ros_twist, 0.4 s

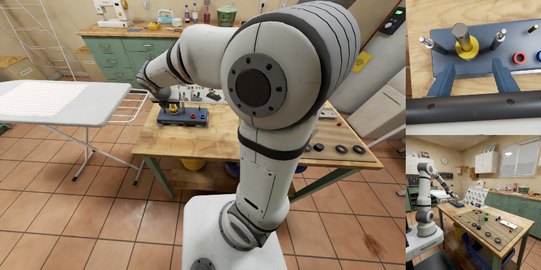R 512 268 129, 50 -6 -86, -12 -99 0, 54. Base. Camera 0 147 527, 63 -3 -77, -5 -100 0

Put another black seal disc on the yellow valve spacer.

twist: {linear: {x: -0.079, y: -0.215, z: 0.009}, angular: {x: 0.01, y: 0.01, z: -0.36}}
gripper: {position: 0.054}
cmd_vel: {linear: {x: 0.000, y: 0.000}, angular: {z: 0.000}}
